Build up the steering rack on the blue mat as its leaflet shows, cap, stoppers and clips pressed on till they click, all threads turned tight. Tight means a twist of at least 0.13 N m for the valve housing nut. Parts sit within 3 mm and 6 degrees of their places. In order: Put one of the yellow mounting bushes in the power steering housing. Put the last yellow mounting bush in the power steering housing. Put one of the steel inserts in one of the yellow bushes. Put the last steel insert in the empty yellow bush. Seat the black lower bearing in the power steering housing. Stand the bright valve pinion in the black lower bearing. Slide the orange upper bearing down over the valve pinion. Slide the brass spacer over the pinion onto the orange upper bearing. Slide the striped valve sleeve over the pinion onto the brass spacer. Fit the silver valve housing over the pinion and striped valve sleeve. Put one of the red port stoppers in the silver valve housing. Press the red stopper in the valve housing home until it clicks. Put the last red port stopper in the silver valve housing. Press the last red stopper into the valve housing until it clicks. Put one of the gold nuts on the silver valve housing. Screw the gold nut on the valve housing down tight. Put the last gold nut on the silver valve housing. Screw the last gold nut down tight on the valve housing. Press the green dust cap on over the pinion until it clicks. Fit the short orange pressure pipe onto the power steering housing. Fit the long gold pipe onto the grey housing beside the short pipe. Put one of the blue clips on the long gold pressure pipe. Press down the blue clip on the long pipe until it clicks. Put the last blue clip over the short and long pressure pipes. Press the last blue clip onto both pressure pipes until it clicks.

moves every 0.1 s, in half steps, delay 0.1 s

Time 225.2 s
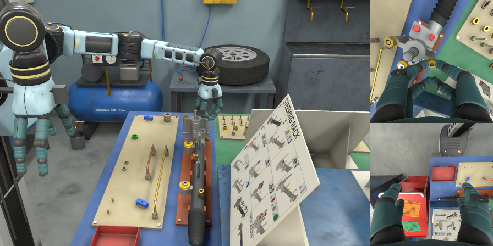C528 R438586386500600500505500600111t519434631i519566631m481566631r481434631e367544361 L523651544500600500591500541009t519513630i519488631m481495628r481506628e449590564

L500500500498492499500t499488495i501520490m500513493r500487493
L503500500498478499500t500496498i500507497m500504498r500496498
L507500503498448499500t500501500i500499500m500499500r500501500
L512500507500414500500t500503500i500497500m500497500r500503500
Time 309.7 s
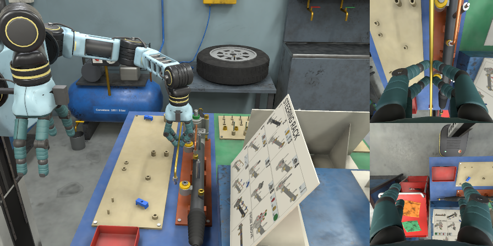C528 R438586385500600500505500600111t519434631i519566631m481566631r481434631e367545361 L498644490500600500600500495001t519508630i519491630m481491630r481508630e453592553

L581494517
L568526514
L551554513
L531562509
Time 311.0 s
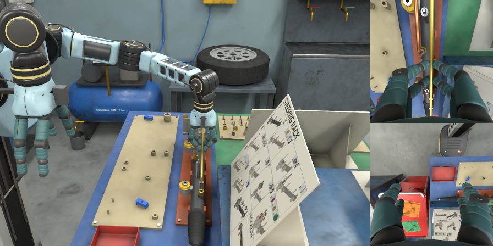C528 R438586385500600500505500600111t519434631i519566631m481566631r481434631e367545361 L515652493500600500600500495001t519508630i519491630m481491630r481508630e454592541

L497502500
L497504500
L497506500
L497508503
L497508503498500499500
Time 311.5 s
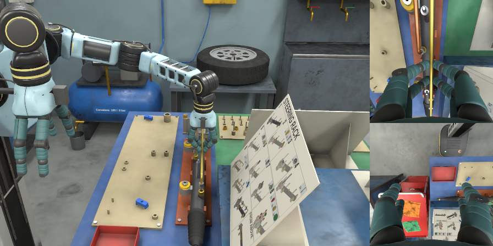C528 R438586385500600500505500600111t519434631i519566631m481566631r481434631e367545361 L515653493500600500600500495001t519508630i519491630m481491630r481508630e454592540

L497510503
L497510503
hold
L496504502
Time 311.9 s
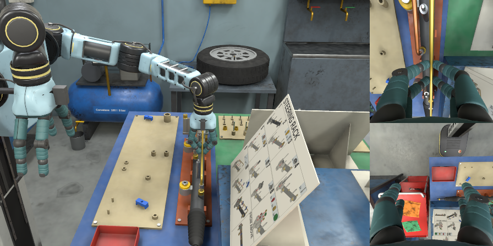C528 R438586385500600500505500600111t519434631i519566631m481566631r481434631e367545361 L515654493501600500600499495001t519508630i519491630m481491630r481508630e454593540

hold
hold
hold
L497504500
L497508500
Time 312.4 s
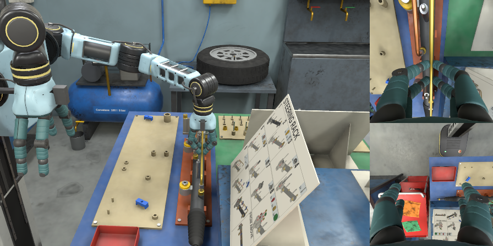C528 R438586385500600500505500600111t519434631i519566631m481566631r481434631e367545361 L515655493501600500600499495001t519508630i519491630m481491630r481508630e454593541

L497510500
L497510500
hold
hold
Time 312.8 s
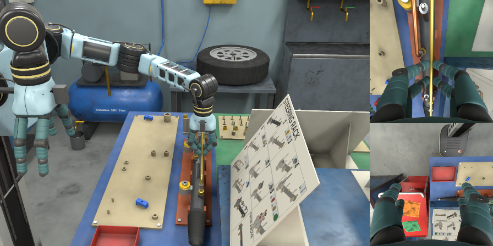C528 R438586386500600500505500600111t519434631i519566631m481566631r481434631e367545361 L515656494501600500600499495001t519508630i519491630m481491630r481508630e454593540

hold
hold
L499500502t500491496i500515492r500486492
Lt500493497i500510495m500513493r500487493
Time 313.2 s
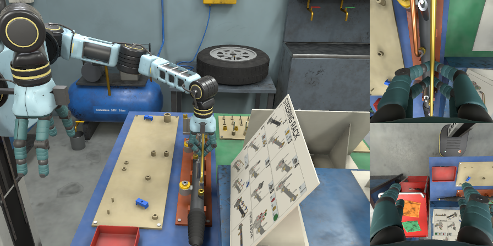C528 R439586385500600500505500600111t519434631i519566631m481566631r481434631e367545361 L515657493500600500600500495000t519504628i519499627m481495629r481505628e454594540

Lt500494497i500508496m500512494r500488494
Lt500495498i500506497m500509495r500490495
L496500502t500496498i500505497m500508496r500492496
L497502500t500496499i500504498m500507497r500493497
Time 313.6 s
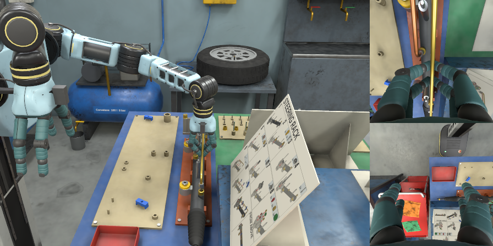C528 R438586385500600500505500600111t519434631i519566631m481566631r481434631e367545361 L515657493501600500600499495000t519505629i519498627m481494629r481505629e454594540

L497504500t500497499m500507497
L496506502i500504499m500506498r500494498
L495506503t500497499i500503499m500505498r500495498
L495506503t500498500i500502500m500504499r500497499
